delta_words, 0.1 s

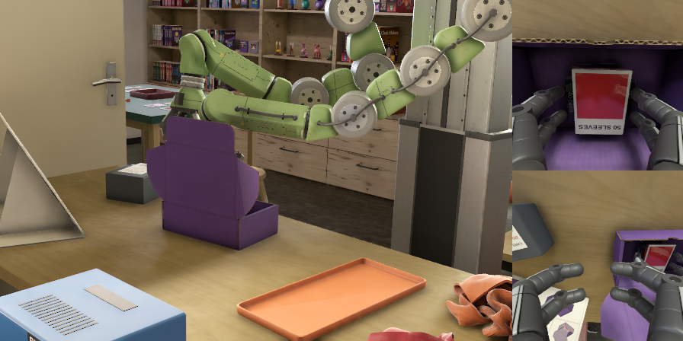R -174 351 1665, -12 98 -17, 82 0 -57, 30, tips 18 -23 130, 18 23 130, -18 23 131, -18 -23 130. L -77 481 1516, 1 100 0, 81 -1 -59, 87, tips 18 51 146, 18 -52 146, -18 -52 146, -18 55 147. Base. Camera 1283, 1 24 97, 100 -2 0

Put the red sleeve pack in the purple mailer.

R right 0i500500500m500500500r500499500 L up 2 near 1 tipaway 0 close 5t500496500i500505501m500506501r500495500 B500500500
